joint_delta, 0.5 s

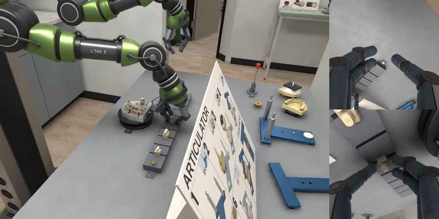R joints -21 23 61 -13 -51 -125, 622 19 43, -4 34 -94, -92 35 16, 23, tips 0 -21 145, 12 20 147, -12 19 147. L joints 9 6 105 -17 -75 -154, 547 326 164, 0 0 -100, 81 58 0, 23, tips 0 21 145, 12 -20 147, -12 -19 147. Torso joints 829. Base. Camera 773 -628 500, -23 81 -54, 96 28 2

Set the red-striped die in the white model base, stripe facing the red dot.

R500502492498507503491t500505501i500494500m500495500 L500501499500500500499t500500500i500500500m500499500 B500500500
